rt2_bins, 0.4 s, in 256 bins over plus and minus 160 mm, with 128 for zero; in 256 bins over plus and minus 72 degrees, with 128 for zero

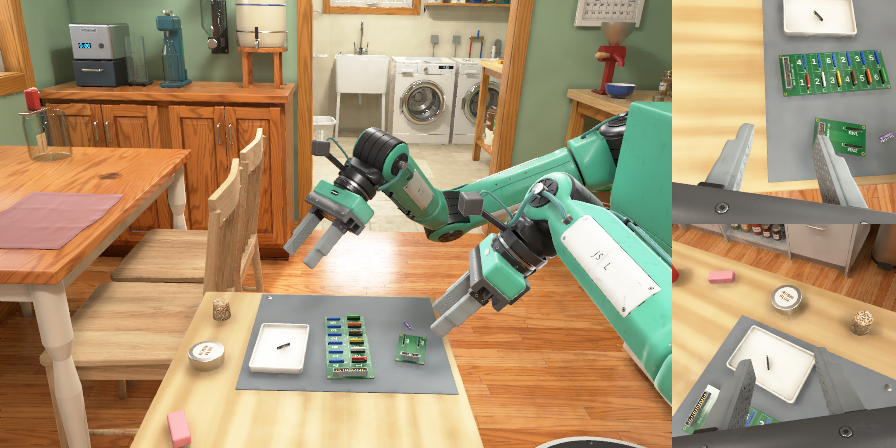R 718 35 143, 60 43 -68, 58 -82 0, 50. L 517 176 119, 61 -9 -79, -20 -98 -4, 50. Camera 662 802 498, 0 -93 -37, -100 -1 2

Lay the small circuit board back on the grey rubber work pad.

1 128 128 128 128 128 128 138 128 128 128 128 128 128 139
